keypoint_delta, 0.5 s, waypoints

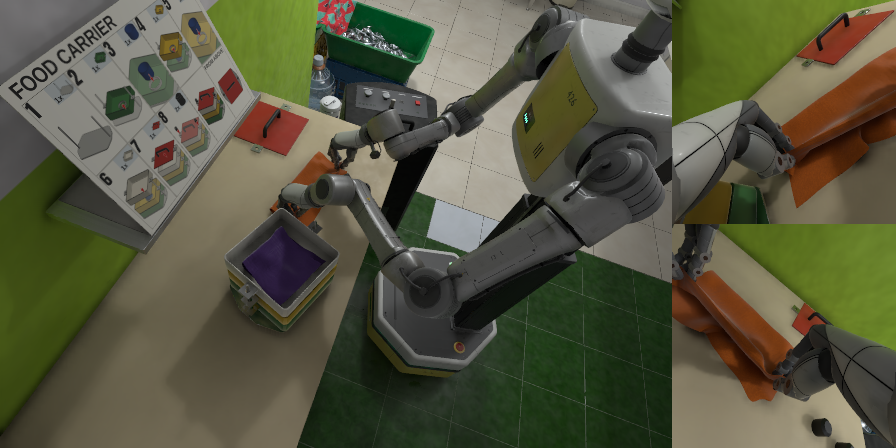R 144 960 861, 0 100 0, -95 0 30, 0, tips 17 41 135, 25 56 136, 7 58 136, -11 58 132. L 11 958 661, 0 100 0, 87 1 -50, 1, tips 17 -40 134, 24 -56 136, 6 -58 135, -11 -58 132. Base. Camera 1817, 11 83 54, 99 -14 0

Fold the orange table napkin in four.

R499500500521499494481499507t499491500i499514499m500511499r500511499 L500499500516500490483500509t499507500i500487499m500490500r500490500 B500500500
